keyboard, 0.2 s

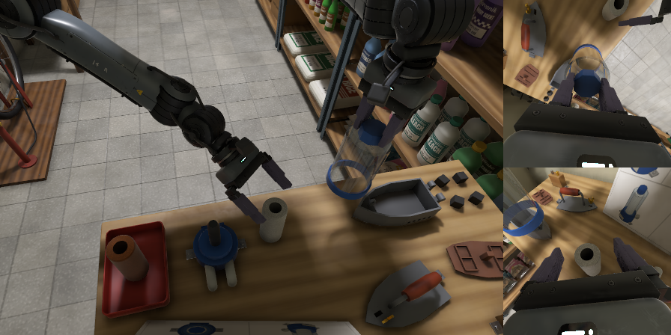R 64 557 340, 68 56 -47, -57 0 -82, 94. L 235 392 392, 0 100 0, -63 0 78, 46. Base. Camera 710, 3 79 61, 100 -4 0

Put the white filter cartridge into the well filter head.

R> d4 f10 s2 L> x10
